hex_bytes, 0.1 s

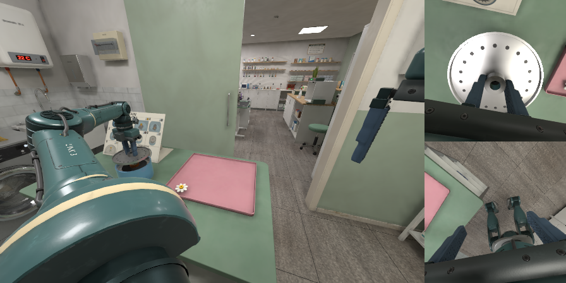R 241 95 123, 0 100 0, 59 0 -81, 110. L -388 330 597, -1 100 -1, 95 0 -31, 34. Base. Head 54 24. Camera 472, 0 41 91, 100 0 0

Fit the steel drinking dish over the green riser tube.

800800800800800800000800800800800800800C22800800800800800
